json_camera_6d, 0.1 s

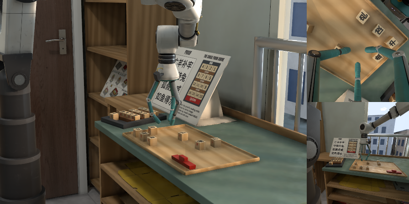R 46 64 1638, 0 98 21, -58 -17 80, 42, tips 0 -27 199, 24 13 199, -24 13 199. Base. Camera 1267, 0 -98 -22
{"arm": {"position": [0.046, 0.064, 1.638], "rotation": [-0.816, 0.124, -0.564, -0.578, -0.173, 0.798], "gripper": 0.042, "thumb": [0.000, -0.027, 0.199], "index": [0.024, 0.013, 0.199], "middle": [-0.024, 0.013, 0.199]}, "base": [0.000, 0.000, 0.000]}

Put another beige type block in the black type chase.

{"arm": {"position": [0.099, 0.080, 1.580], "rotation": [-0.829, 0.119, -0.546, -0.559, -0.177, 0.810], "gripper": 0.042, "thumb": [0.000, -0.027, 0.199], "index": [0.023, 0.013, 0.199], "middle": [-0.024, 0.013, 0.199]}, "base": [0.000, 0.000, 0.000]}
